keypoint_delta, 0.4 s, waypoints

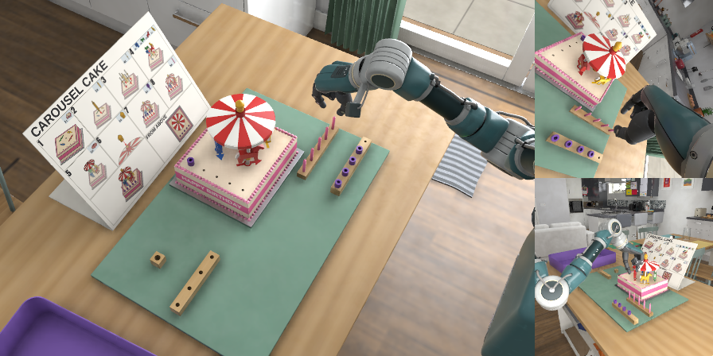R 137 929 823, 8 99 15, -86 -1 52, 14, tips 15 26 125, 15 67 126, 6 43 74, -10 40 66, -21 39 60. Base. Camera 1143, 0 82 57, 100 0 0

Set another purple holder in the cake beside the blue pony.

R569567511504499506511500502t500500500i500501500m500500500r500501499l500500500 B500500500
